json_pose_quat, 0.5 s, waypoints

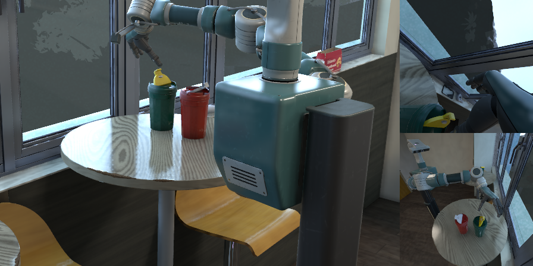R 773 -275 1271, 1 -56 -83, 99 -11 8, 96, tips 15 -9 124, 21 102 126, 4 102 126, -12 102 122, -27 100 104. Camera -730 986 1655, 68 -67 -30, -70 -72 3
{"arm": {"position": [0.773, -0.275, 1.271], "rotation": [0.225, 0.721, 0.627, -0.192], "gripper": 0.096, "thumb": [0.015, -0.009, 0.124], "index": [0.021, 0.102, 0.126], "middle": [0.004, 0.102, 0.126], "ring": [-0.012, 0.102, 0.122], "little": [-0.027, 0.100, 0.104]}}

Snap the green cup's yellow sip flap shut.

{"arm": {"position": [0.786, -0.296, 1.273], "rotation": [0.164, 0.762, 0.621, -0.079], "index": [0.021, 0.101, 0.125], "ring": [-0.012, 0.103, 0.122], "little": [-0.028, 0.102, 0.104]}}
